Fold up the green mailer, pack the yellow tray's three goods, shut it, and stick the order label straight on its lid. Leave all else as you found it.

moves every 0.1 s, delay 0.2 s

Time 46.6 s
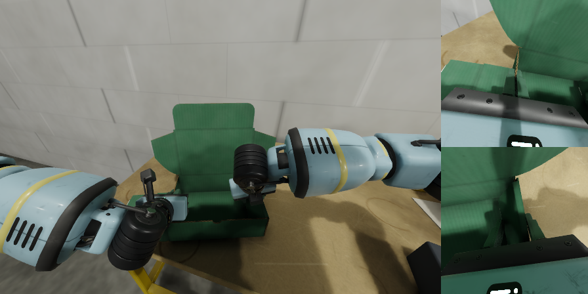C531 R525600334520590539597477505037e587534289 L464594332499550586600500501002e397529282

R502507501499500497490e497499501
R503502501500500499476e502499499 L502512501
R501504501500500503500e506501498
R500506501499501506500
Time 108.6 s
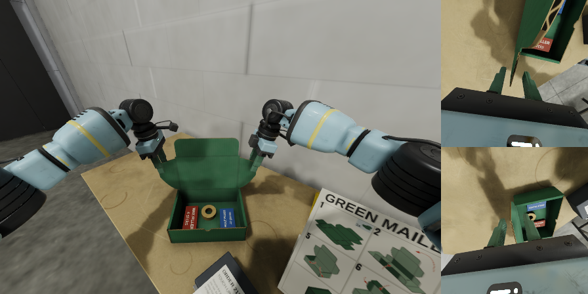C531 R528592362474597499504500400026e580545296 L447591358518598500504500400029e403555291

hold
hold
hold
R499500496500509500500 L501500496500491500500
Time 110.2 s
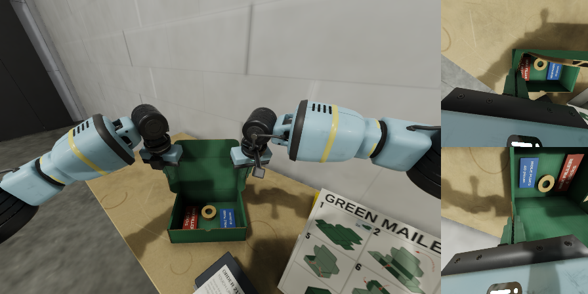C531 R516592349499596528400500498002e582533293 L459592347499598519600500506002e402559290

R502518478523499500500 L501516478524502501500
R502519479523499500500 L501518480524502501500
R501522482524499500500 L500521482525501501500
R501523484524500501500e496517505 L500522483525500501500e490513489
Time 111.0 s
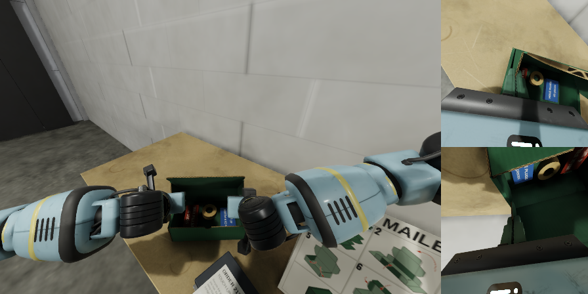C531 R517607334498552585400497500002e586543294 L461607331497560580600496507002e386575277

R499515495511500501500e445467507 L500513497512499501500
R501511497507499500500e443464502 L500510498509500502500
R502499502496499498500e485471496 L499498502497501502500e502504499
R502488505485498497500e525476492 L499486506486501502500e499481508
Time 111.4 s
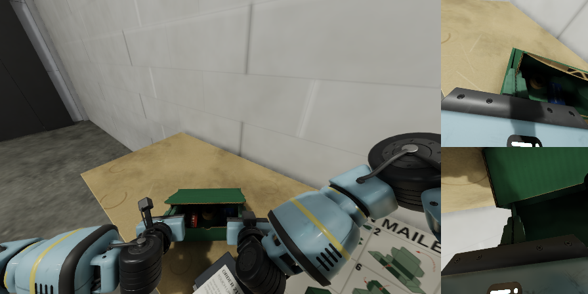C531 R516613332497534594400496499002e566536296 L461612329497543590600495506002e386582274

R503483507480498497500e533471488 L499482508481502503500e499469512
R502483509480497497500e527470486 L499482509481502503500e499473510
R500483509480497497500e527479487 L497483510482502502500e501477508
R500485508482497498500e523486489 L498484509485502502500
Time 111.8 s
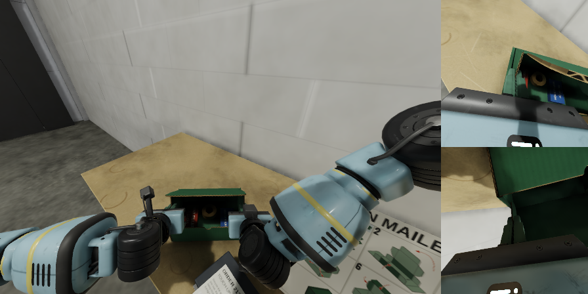C531 R517607334497553585400500497002e576524292 L460606331497562578600500504002e385572278

R501491505490498499500 L499490506492501501500
R500497502496499500500
hold
L500499500
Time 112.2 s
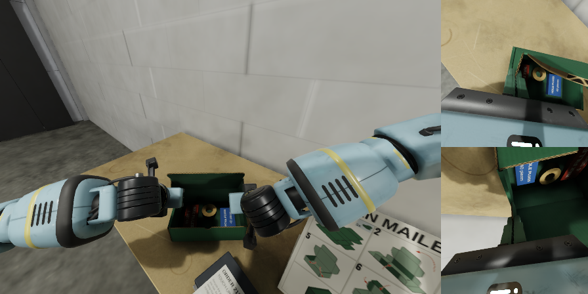C531 R517602337497569572400502493002e582519289 L459601334498576565600502501002e386567279

L500499500502500500500
R500500500499500500540 L500499500502500500528
R500500500499500500540
R500500500499500500540
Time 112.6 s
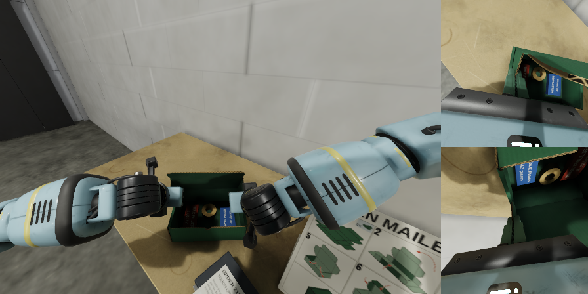C531 R517602337497569572400502493013e582519289 L459601334498576565600502501010e386567279

R500500500500500500530 L500501500
hold
hold
hold
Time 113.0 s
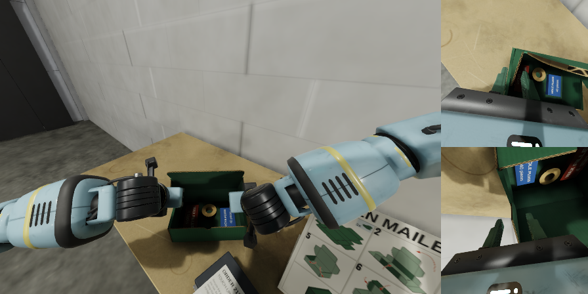C531 R517602337497569572400502493050e582519289 L459601334498575566600502501030e386567279

R500491492499500500500 L495492494
R500476479497501500500e511489492 L488478484
R500467474491504500500e519495492 L477477482500501500500
R499468479481506500500e519503495 L467489490
R497470484473508501500e513511500 L464500498499504501500
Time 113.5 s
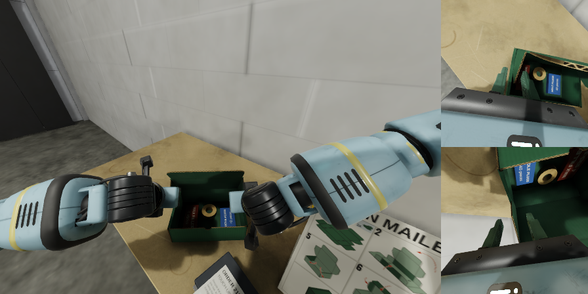C531 R517595331497572569400502495050e587517286 L456595330499575566600502501030e380563275

R495466485467510501500e503514505 L473506503497517503500
R494463483464509500500e490507507 L485510504495530504500
R485467487472493497500 L495512504494536505500
R476476495483475494500 L501512503494538505500
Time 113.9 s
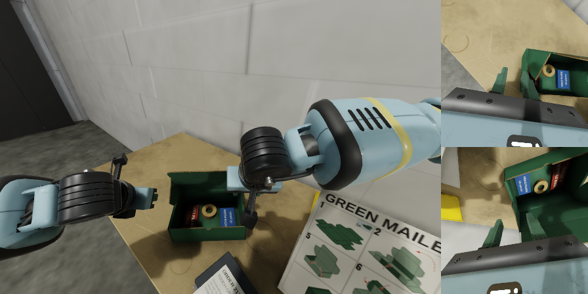C531 R516580323503594534400501507050e588521288 L443596329508577563598504483030e367561261

R472486501492464493500 L503513503494538505500
R470491505498459494500 L503512503495538505500
R470493506501456495500 L504512502495538505500
R471494507501456495500 L504512501494538505500
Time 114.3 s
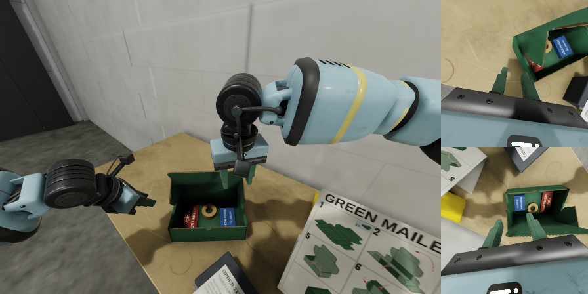C531 R504571322504599513409509461050e575521291 L443602330535585540568506427030e365560259

R470494507501456494500 L506514501494539505500e516502522
R469494507501455494500 L510518501494540505500
R469495507503454494500 L520521501496530504500
R469497508505455494500 L533525501498515502500
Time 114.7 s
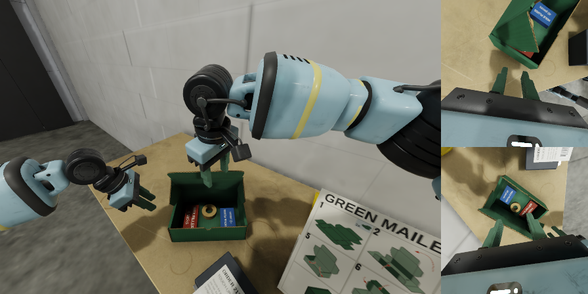C531 R492568324503599516447515417050e563522293 L445607331543589513524502403030e372562268

R477508513516467494500e487499499 L530523501
R488524519532483496500e502497499 L514518500
R496523515531493499500e509497499 L503515500
R499510506515497501500 L500514500
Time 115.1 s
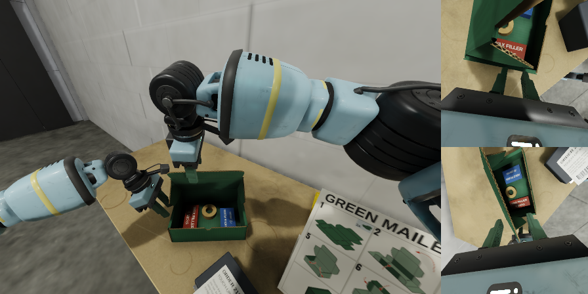C531 R481572331500591542501542409050e557522292 L457618331542591501503499400030e380567275

L500511500
R500501501 L499512500
hold
hold
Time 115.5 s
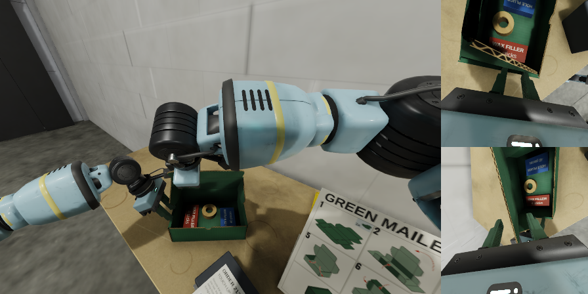C531 R481574332498584554504554416050e558521293 L457619332543590502504500400030e380568275

hold
hold
R500501502
R500501503
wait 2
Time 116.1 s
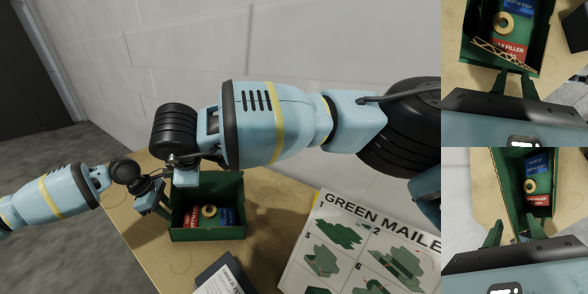C531 R481574332498584553503553416050e558522293 L456619332544590501503500400030e380568275

R500501502500500500460
R500501502500500500460
R499501502500500500460
R499500502500500500464
hold
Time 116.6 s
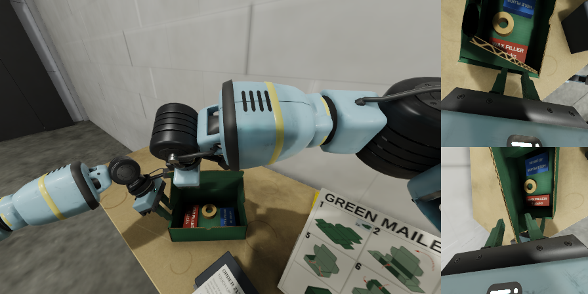C531 R480574333498584554503554416022e558522293 L456619332544590501503500400030e380568275

hold
R500501501
R501503500506500500500
R502505498517500500500
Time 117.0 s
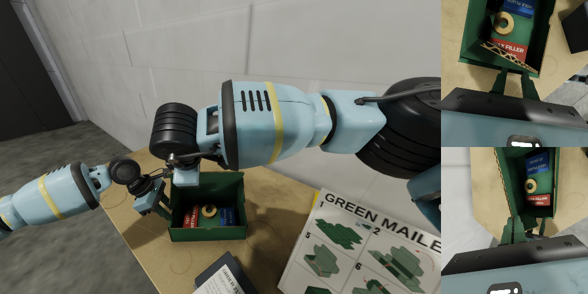C531 R480574333498584554503554416002e558522293 L457619332544590501503500400030e380568275

R502508497526500500500
R503512495531500500500
R503515495533500500500
R503517497532501500500
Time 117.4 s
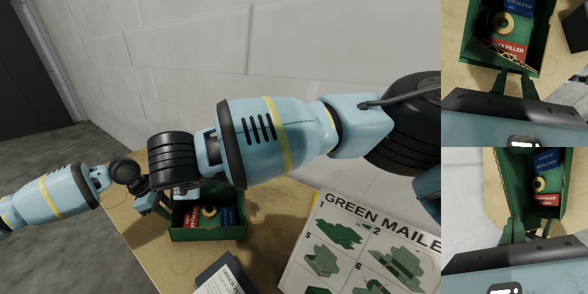C531 R481577330497561579501579439002e556520292 L457619332544590502504500400030e380568275

R502513499523501500500
R502508502510501499500
hold
hold
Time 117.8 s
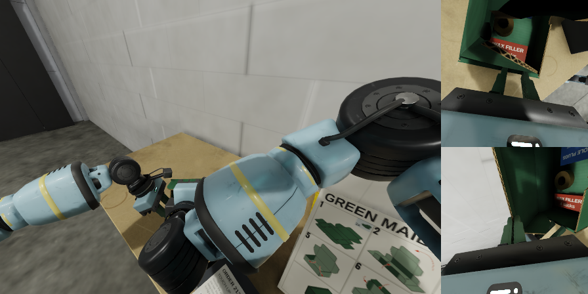C531 R481581327496531595500595469002e546523292 L457619332544590502504500400030e380568275

R502511503500501499508
R502519502
R502524503
R502526506497501499508
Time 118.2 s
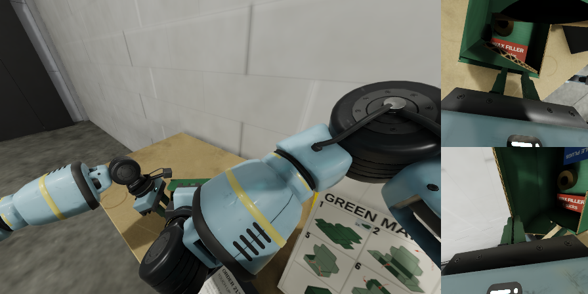C531 R480582327496529596501596471003e544525293 L457619332544590502504500400030e380568275

R502527510496501499508
R502527512496501499508e498512503
R501527513496501499508e498513503 L499512499
R500526512496501499508e498513503 Le501499501
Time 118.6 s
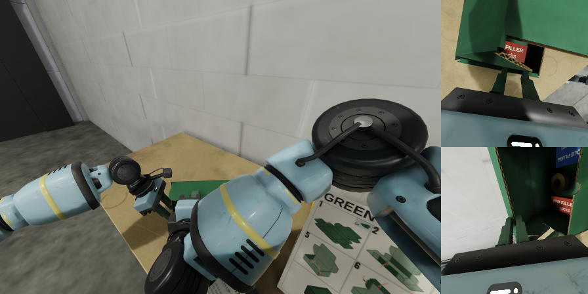C531 R481590327496528596501596472011e542530294 L456619333544590502504501400030e380568275

R500519510495501500508
R500511507495500500508
R500507505496500499508
hold
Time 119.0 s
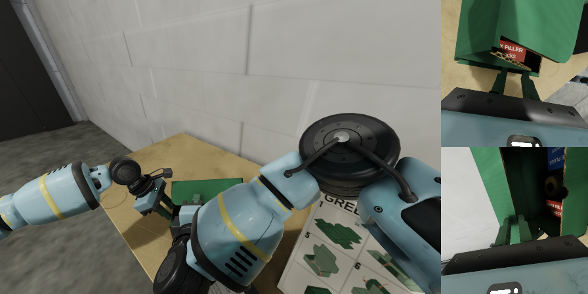C531 R481597330496529596500596471018e541533294 L457619333544590503504501400030e380567275

hold
hold
R500511494491500499540
R500515486483501499540
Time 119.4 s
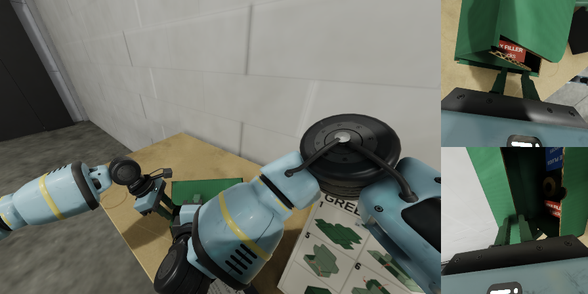C531 R481597330496529596501596471018e541533294 L457619333544590503504501400030e380567275

R500503483476501499538
R500489484470500498500
R500480486468500498500
R499477489467500499500
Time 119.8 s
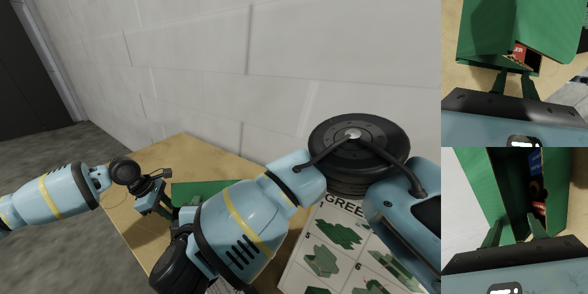C531 R481598322498558581502581442070e549530295 L457619332544590503504501400030e380567275

R499474492467500499500
R499470494468500499500
R499466498471500500500
R498465504474500500500
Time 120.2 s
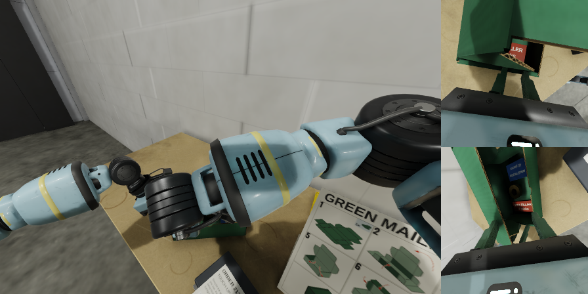C531 R481588318499587550503550413070e558526294 L457619332544590503504501400030e380567275

R498472517480499500500
R497483529486499500500
R497492538490500499500
R497496539493500499500
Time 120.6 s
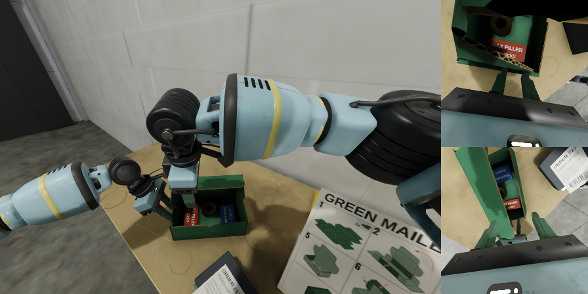C531 R481574323499599517503517402070e555526294 L457619332544590503504501400030e380567275

R499499525
R500501510
hold
hold
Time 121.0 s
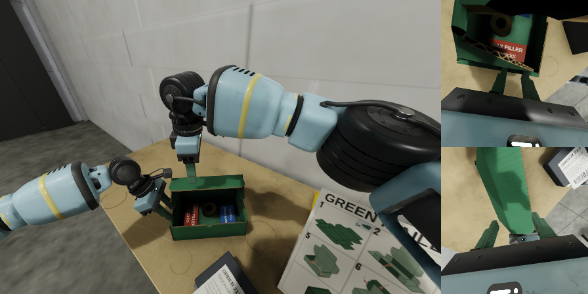C531 R480573335500600508504508400070e548528294 L457619332544590503504501400030e380567275

R500511506500498500484
R501522510500497500500
R501528508500497500500
R500528505
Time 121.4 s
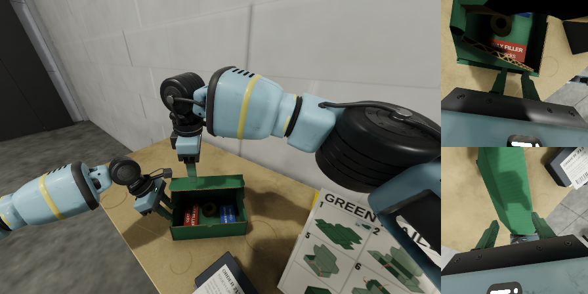C531 R480576336499600508505508401055e548531295 L457619332544590503504501400030e380567275

R499528502
R500529500
R500529499
R500530500501500500500
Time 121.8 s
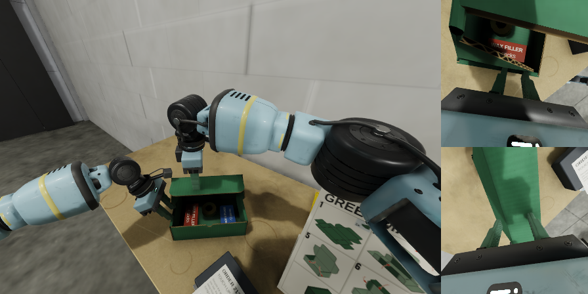C531 R481589337499600508507508401055e549537296 L457619332544590503504501400030e380567275

R500530502505500500500
R500531503509500501500
R500528502515500501500e512503502
R501526498521500501500e513496501
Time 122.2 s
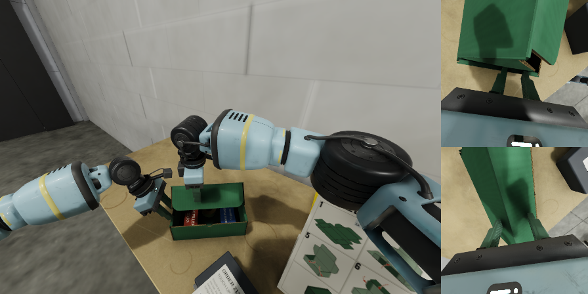C531 R481601337499599515508515401055e552542297 L457619332544590503504501400029e380567275

R501524496523500502500
R501523495521500502497
R501515498513500501496
R500507500504500500509
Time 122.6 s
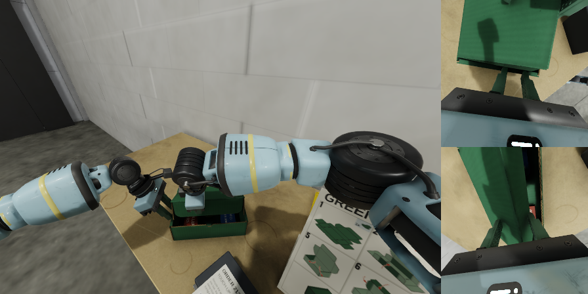C531 R481610335497591542507542409055e556541298 L457619332544590503504501400029e380567275

hold
hold
hold
hold
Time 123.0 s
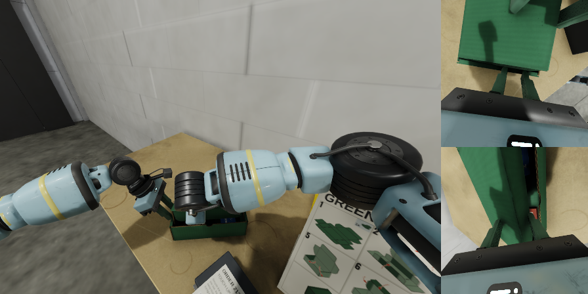C531 R481612334496587548506548413055e556542298 L457619332544590503504501400029e380567275

R501500500486500498509
R501499497473500497500
R500500493469500498500
R500505487471500498500
R500510485480500499500
